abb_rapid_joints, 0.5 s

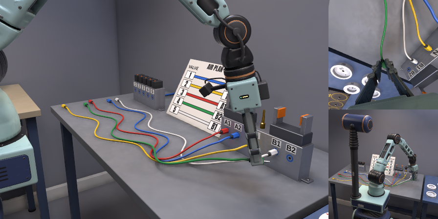R joints 16 35 -13 99 6 32 13, 538 -270 106, 18 -17 -97, 69 73 0, 15. Torso joints 393. Base. Camera 17 -694 422, 52 80 -31, 84 -54 0
MoveAbsJ [15.7,35.2,-13.5,99.3,6.3,32.5,12.6], vmax, fine, tool0;
g_MoveTo 15.4;
Set_torso [393.2];
Set_base [0.0,0.0,0.0];

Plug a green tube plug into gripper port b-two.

MoveAbsJ [24.2,41.1,-2.7,87.8,5.4,36.8,-8.4], vmax, fine, tool0;
g_MoveTo 0.0;
